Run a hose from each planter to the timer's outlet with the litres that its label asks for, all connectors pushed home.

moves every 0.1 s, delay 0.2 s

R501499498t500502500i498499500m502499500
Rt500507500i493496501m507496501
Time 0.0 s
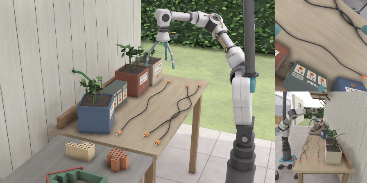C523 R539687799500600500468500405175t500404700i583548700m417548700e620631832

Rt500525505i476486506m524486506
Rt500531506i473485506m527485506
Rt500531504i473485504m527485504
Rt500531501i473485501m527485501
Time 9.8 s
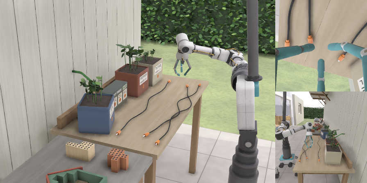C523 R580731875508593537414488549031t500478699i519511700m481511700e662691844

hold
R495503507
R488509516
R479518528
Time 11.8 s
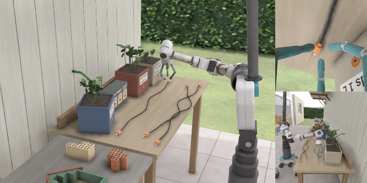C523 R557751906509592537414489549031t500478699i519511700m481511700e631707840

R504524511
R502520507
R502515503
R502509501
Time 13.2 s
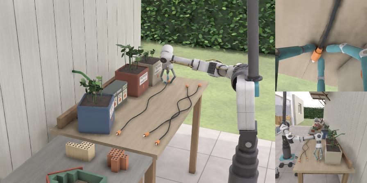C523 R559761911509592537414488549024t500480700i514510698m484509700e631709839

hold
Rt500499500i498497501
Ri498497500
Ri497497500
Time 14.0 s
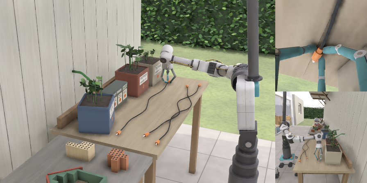C523 R559761911509592537414489549017t500482699i507505699m485510700e631709839

Rt500516495i482489491m520487491
R500502499t500515495i485490492m514489494
Rt500515495m510490495
Ri487490493
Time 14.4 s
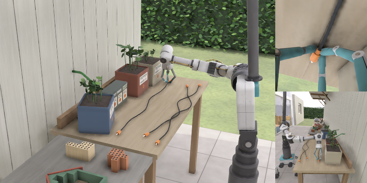C523 R559761911509592537414489550006t500484698i502502697m493507697e631709839

Ri488489493m510489495
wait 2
R502490498500496500500
R503478497500492500500i489488494
R506465496501486500500t500513496i492489495m506490497
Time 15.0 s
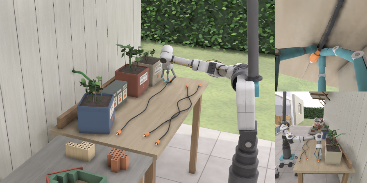C523 R559761912509592537414489550005t500484698i502502697m493506697e631710839

R508459494501482500500t500511497i495491497m503492499
R508465492501479500500
R507473492500477499500t500512496m504492498
R506481492500476499500t500513496
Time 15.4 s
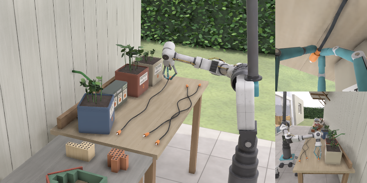C523 R560753911505592539408489538006t500484698i502502697m492506698e637706841

R505485493500476499500
R505489493501476499500i496490497
R504491493501477500500
R504494493501477500500
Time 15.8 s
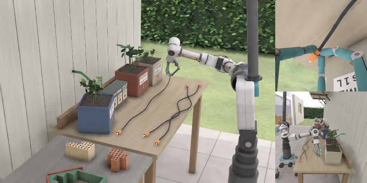C523 R561746909495592539401490511006t500484698i502502697m492506698e646702843

R504494493500476500500
R504496493500476499500t500514496m503493498
R503497493500476499500
R503498493501476499500
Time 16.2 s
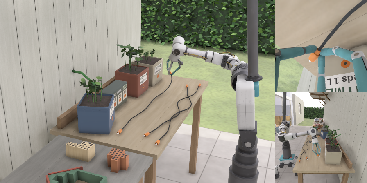C523 R562744907485592537402490484006t500484698i502502698m492506698e656697844

R503498493501476499500
R503498494501476499500
R502498495500476500500
R501499495500476500500
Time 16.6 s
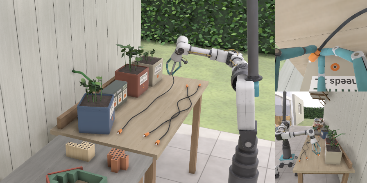C523 R562743905476592533410492457006t500484698i502502698m492506698e663692844

R500500496500477500500
R499501496501477499500
R497502497501476499500
R495503498501476499500
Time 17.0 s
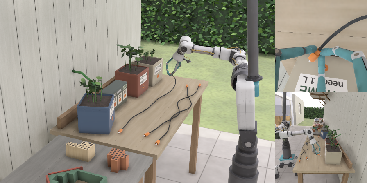C523 R562744903469592525425493434006t500484698i502502698m492506698e667689844

R493505500501476499500i497489496m502492498
R490507502501478499500
R487510504501480499500e475517502
R485510505501484500500t500511497i491494496m511494496
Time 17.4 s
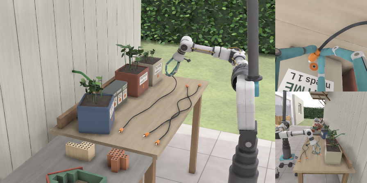C523 R560745902464592517446494416006t500484698i502502698m491506698e666690844

R485510506501487500500
R489506504
hold
hold
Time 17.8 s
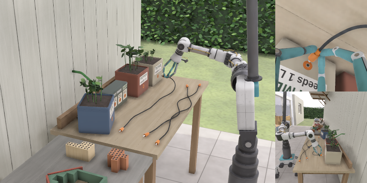C523 R554749904462592510464495407007t500485698i501503698m492506698e658694844

hold
hold
hold
R496498498499501499500
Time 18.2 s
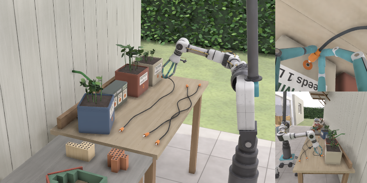C523 R553750905462592509467495406007t500485698i501503698m492507698e656696844

R492497498499503498500
R490497498
R493497499
R496497500
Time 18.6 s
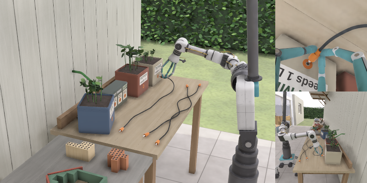C523 R551750904463592509465495406007t500485698i501503698m492507698e654697844

R496498502
R494498502
R492498502
R495498501
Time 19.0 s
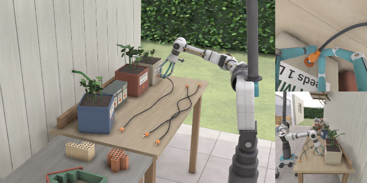C523 R549750905464593509464495407007t500485698i501503698m492507698e650698844

Rt500511496i491492494m511491495
Rt500513496i488491493m512490494
Rt500515495i486489492m514489493
Ri485489492m515488493
Rt500515495
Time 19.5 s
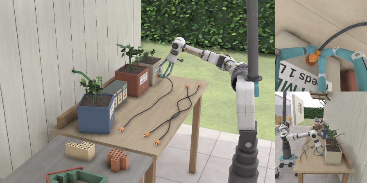C523 R548750906464593509464495407006t500485698i501503697m493507698e647699844

R496498498
R492499498
R488499498
R487499499
R486498499
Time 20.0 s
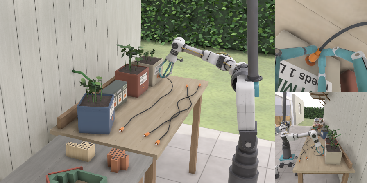C523 R547750906464593509464495407006t500485698i501503697m492506698e646699844

R483498500
R483499500
hold
R487498498
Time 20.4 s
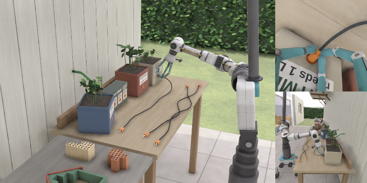C523 R546750906465593509463495407005t500485698i501503697m493506698e642700843

hold
hold
R492498498
R497498498
R501498498
